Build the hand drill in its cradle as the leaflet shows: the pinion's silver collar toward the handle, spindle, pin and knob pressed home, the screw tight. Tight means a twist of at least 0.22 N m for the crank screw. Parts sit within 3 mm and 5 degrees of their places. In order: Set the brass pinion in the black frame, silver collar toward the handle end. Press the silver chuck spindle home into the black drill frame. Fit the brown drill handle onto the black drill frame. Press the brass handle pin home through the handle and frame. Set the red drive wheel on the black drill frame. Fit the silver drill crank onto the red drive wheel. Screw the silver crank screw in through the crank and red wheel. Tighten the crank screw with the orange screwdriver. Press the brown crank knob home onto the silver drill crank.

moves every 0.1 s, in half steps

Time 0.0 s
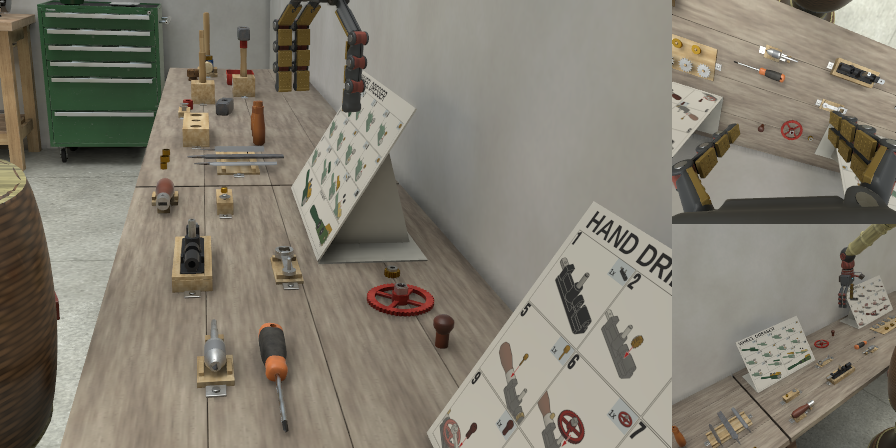C520 R495539470500600500449500586132e407415454

R498496499
B495498500
B483493500
B470488500
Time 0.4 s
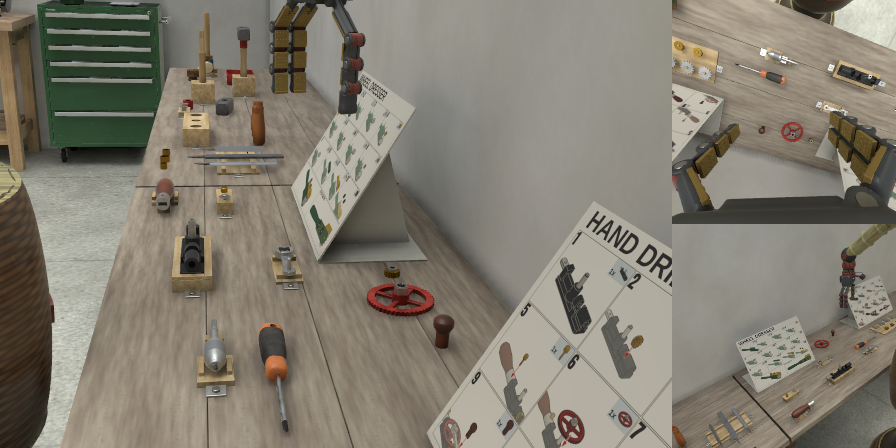C520 R493540467500600499449500586132e405415451

B463485500
B466486500
B479491500
hold
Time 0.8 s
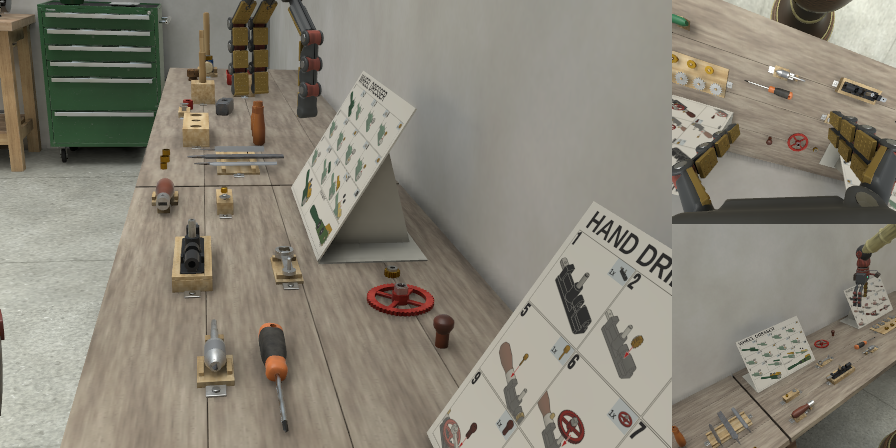C520 R483538454501600501449500586132e397415440

hold
hold
R494496498
hold
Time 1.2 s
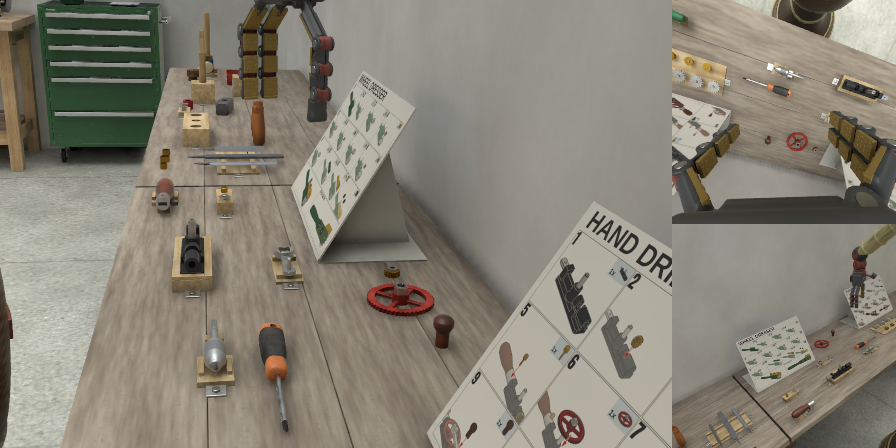C520 R485539456500600500449500586132e397416440

hold
hold
hold
hold
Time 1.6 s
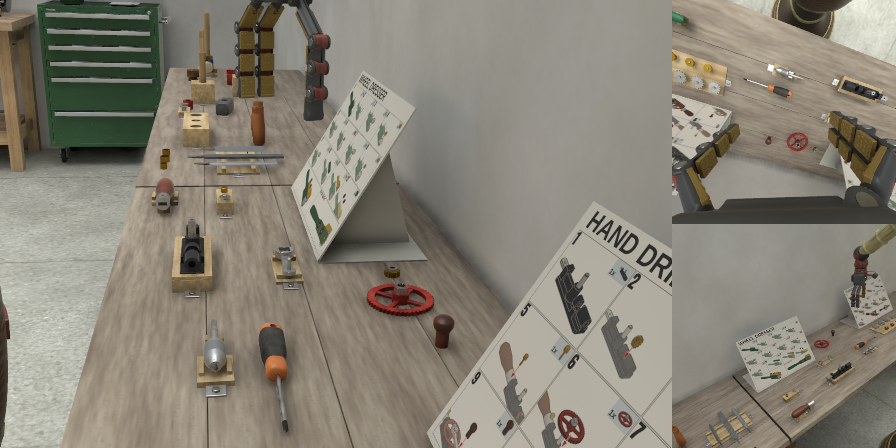C520 R485539456500600500449500586132e397415440

hold
R496498499
R496506499e506512502
R498522499e507528503
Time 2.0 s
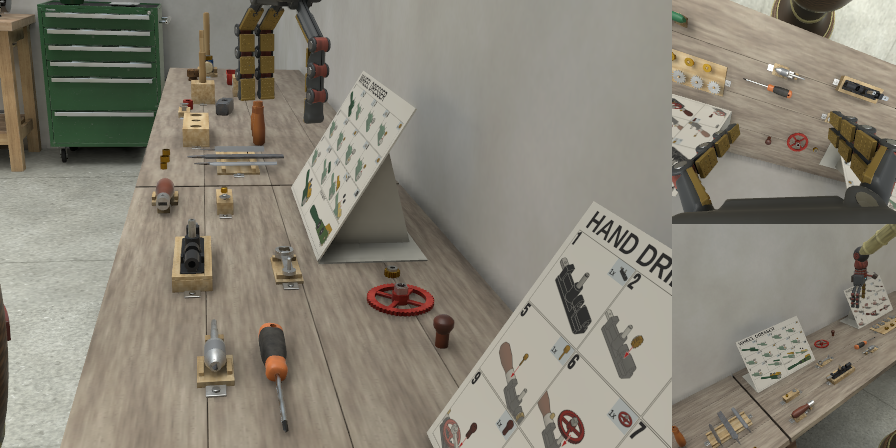C520 R485540456500600500449500586132e397416440

R498540499e508542501
R498548499e510548502
R498548499e508548501
R498542499e506546502
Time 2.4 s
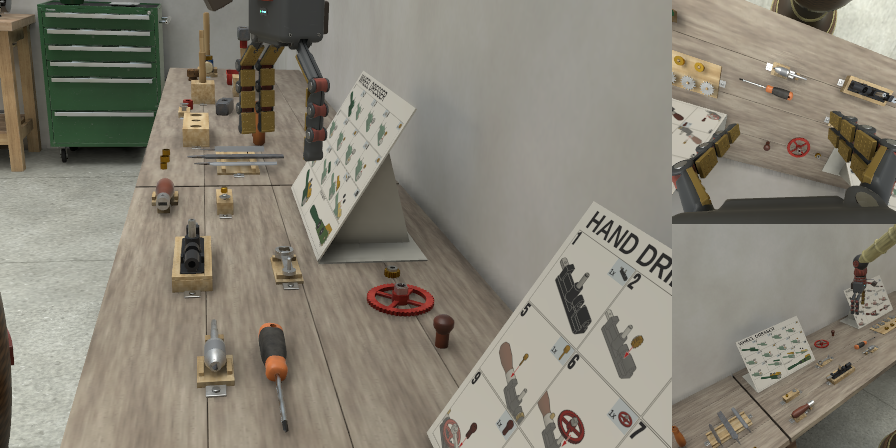C520 R485550456500600500449500586132e398425440

R496532499e502544501
R496516499e500532500
hold
hold
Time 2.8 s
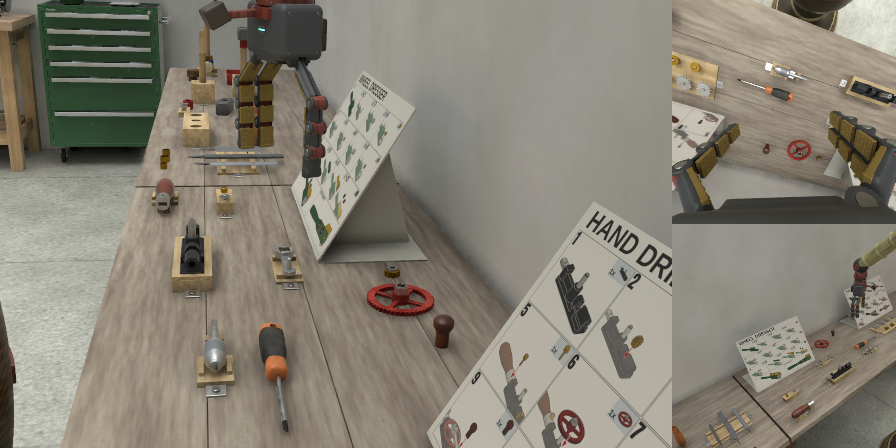C520 R485555456500600500449500586132e396431440

hold
hold
R501502503500502500460
R509510516500508500460
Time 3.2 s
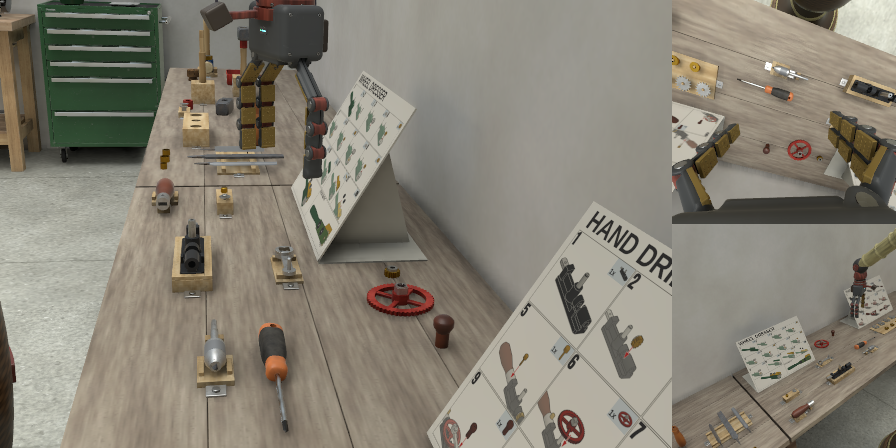C520 R485555456500600500450500587132e397431440

R520524531500516500460
R537544555500528500500
R553562576500538500500
R562574590501544498460
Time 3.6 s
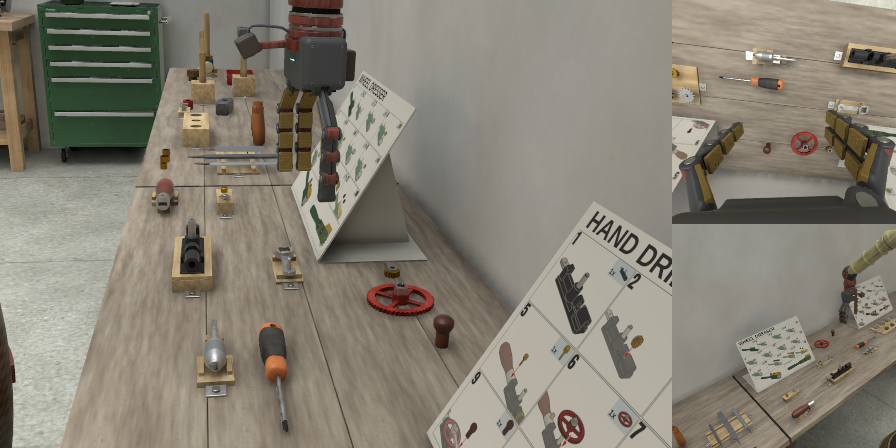C520 R493564467499600499467500594124e409437446

R566576596501548498460
R564576597501550498460
R564578597501550496460
R566578596501548496460
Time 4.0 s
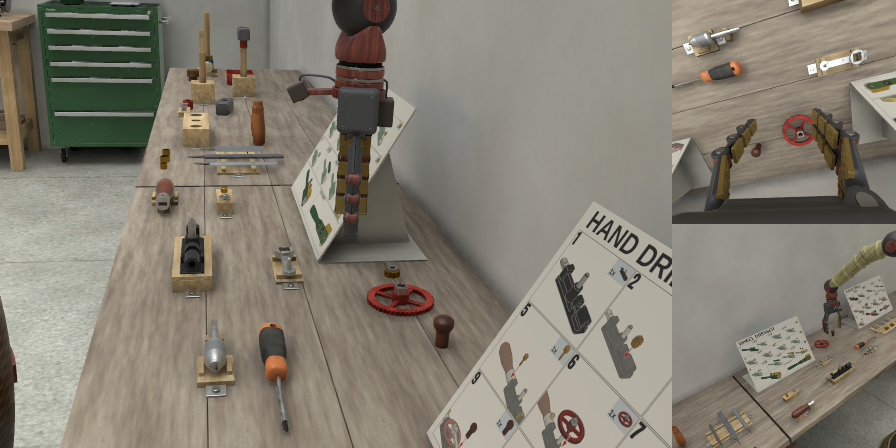C520 R509583490499600499507501600084e427451458

R568578597503548497460
R566576596503548497460
R562572590501546496500
R554560578501540496500
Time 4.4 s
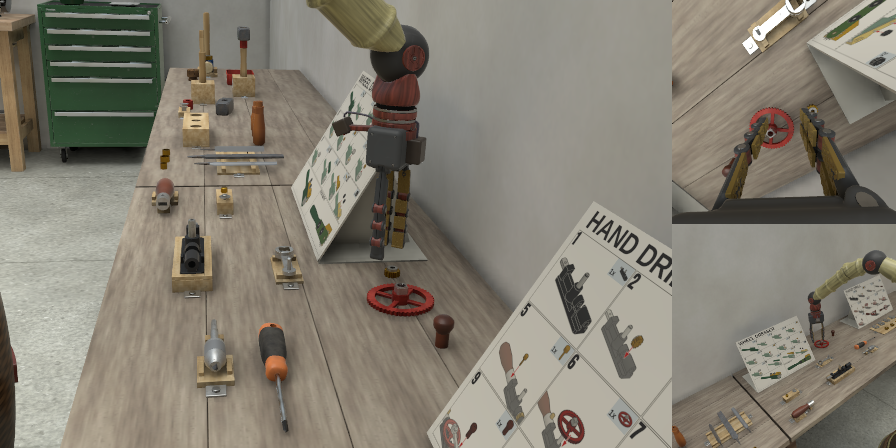C520 R522600510499600499540502592047e442471471

R543548561503532497500
R527530540503522497500
R517516522501514496500
R507504509
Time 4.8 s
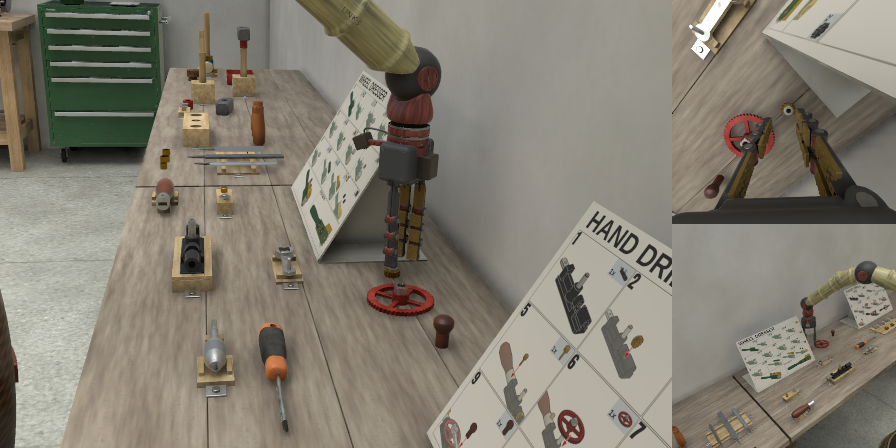C520 R528606518500600499553501585039e447482477

R501500503
hold
R501496498502500501500
hold
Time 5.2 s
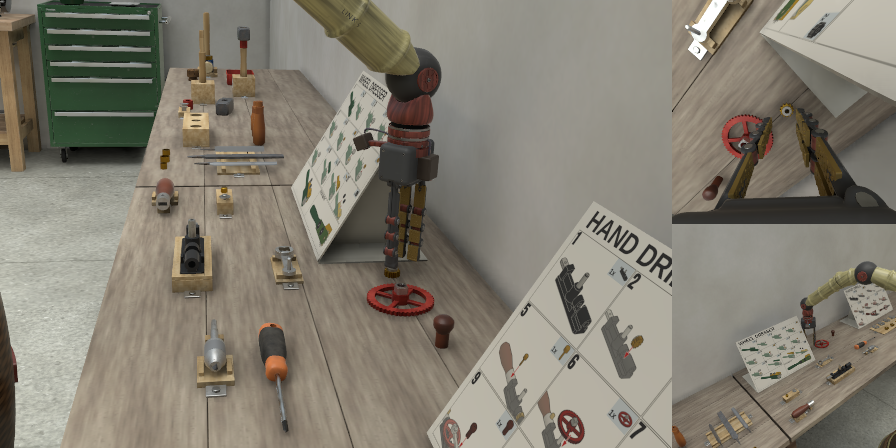C520 R528606519500600500553500585039e447483478

hold
hold
hold
R497494497
R497492497
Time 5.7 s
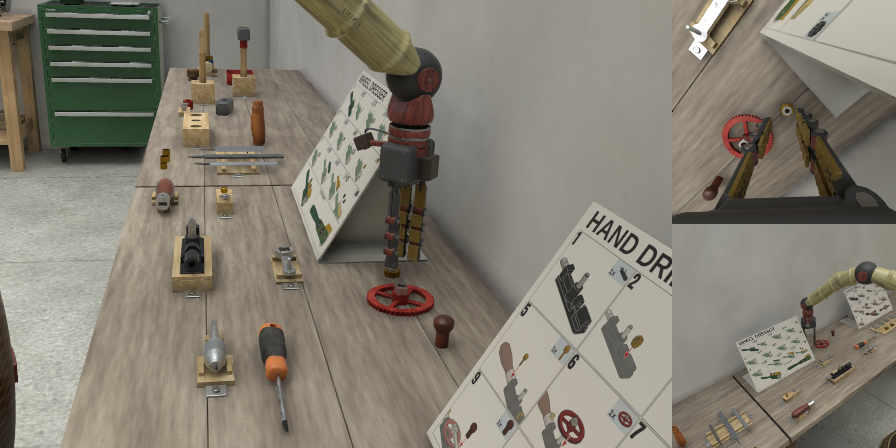C520 R528606519500600500553500585039e447483478

hold
hold
hold
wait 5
R495510507
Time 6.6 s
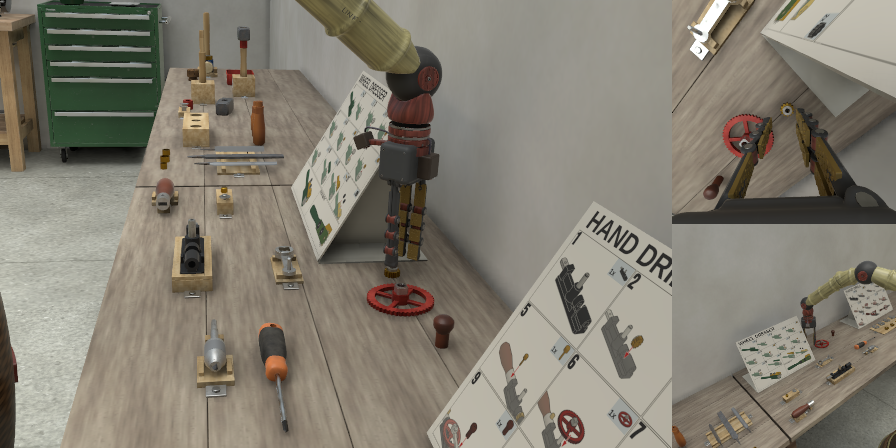C520 R528606519500600500553500585039e447482477

R495524513
R496532511
R499528504
R496518499
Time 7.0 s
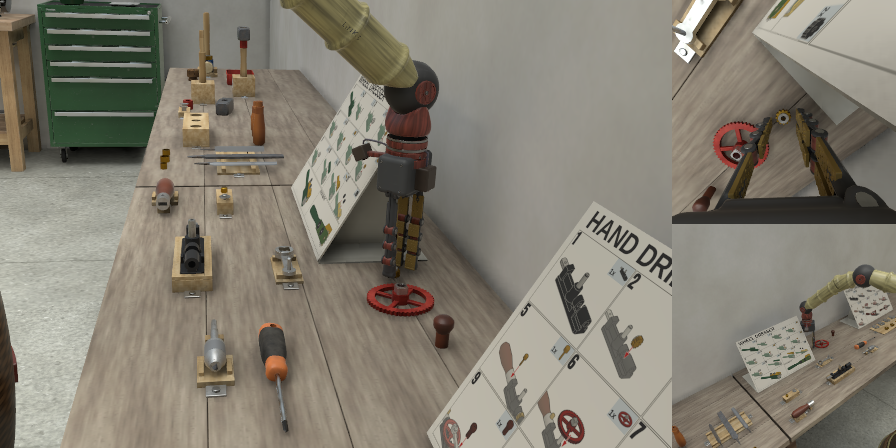C520 R528612521500600500553500585039e449487479

R497504497501500498484
hold
hold
R499498497
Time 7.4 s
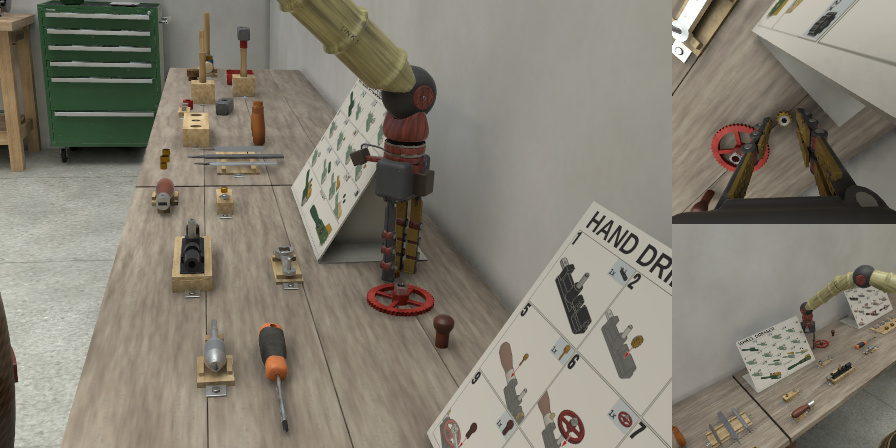C520 R527613521500600500553500585039e448487479

hold
hold
hold
hold
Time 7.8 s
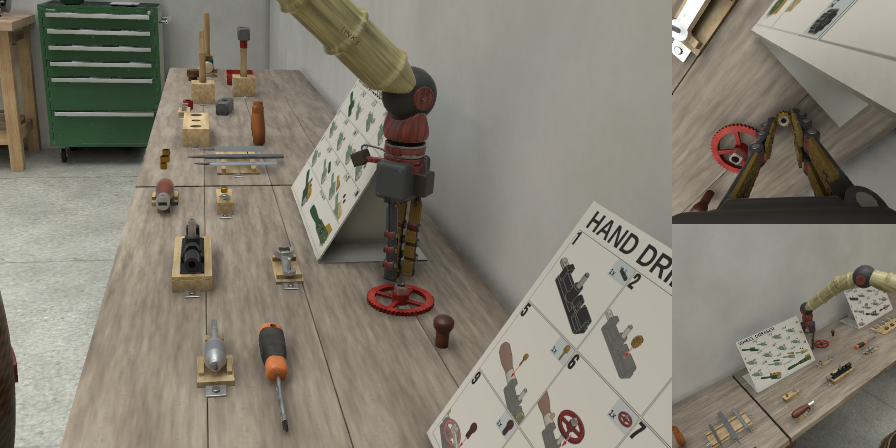C520 R527613521500600500553500585025e449487479

R496494499500502500500
R483482494500504500500
R464466486500506500500
R437442480500512500500
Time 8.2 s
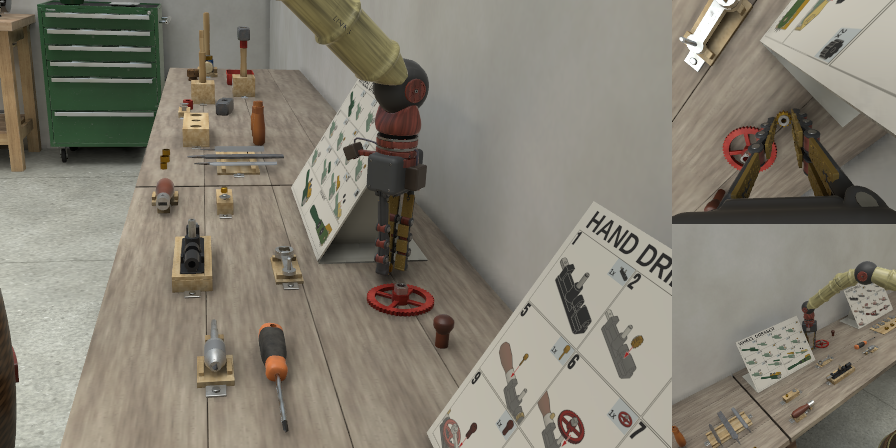C520 R523609519500600500557500583025e446482478

R412428479500520500500
R388428485500528500500
R373436497499534502500
R366446509499538502500
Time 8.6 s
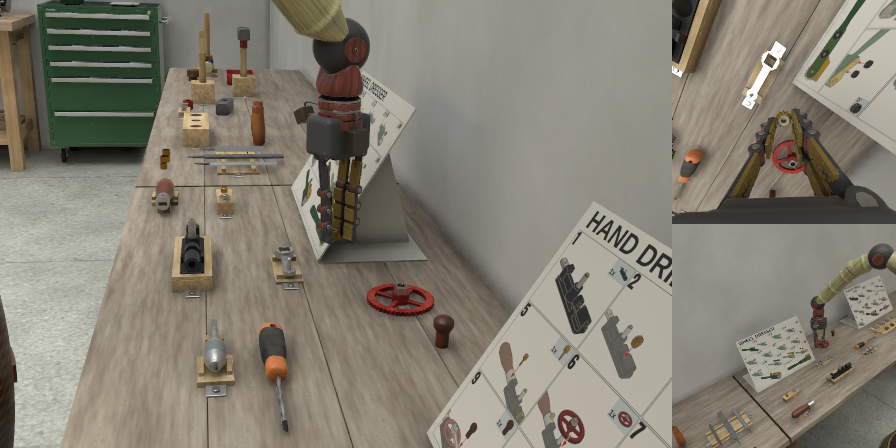C520 R499595517501600500573499569025e430462475

R366454515499540502500
R363460518499542504500
R361464518499542504500
R361478518501542503500
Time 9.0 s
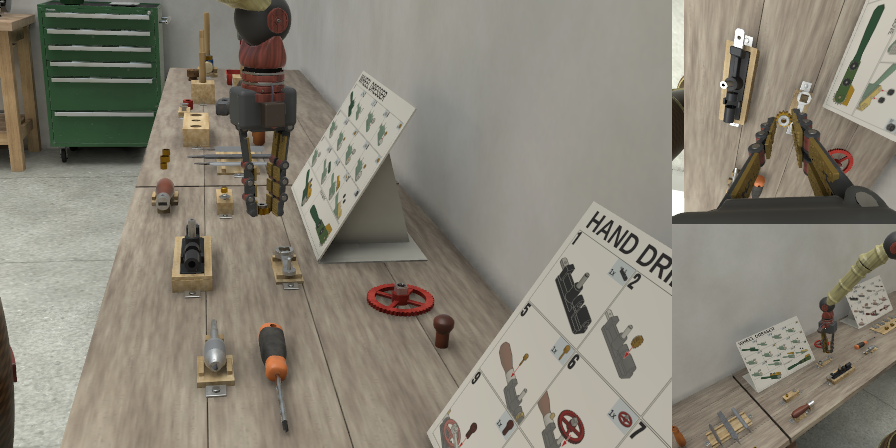C520 R470588521501600500590499544025e411448473

R367490518501540503500
R387502515499536504500
R411508513499530502500
R439510509501520503500
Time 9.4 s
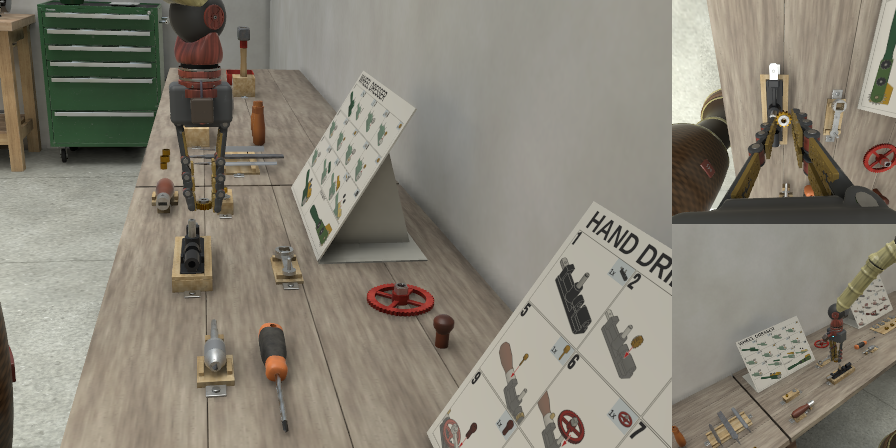C520 R448589524501600500598499521025e399443473

R462504505501512503500
hold
R494498498
hold
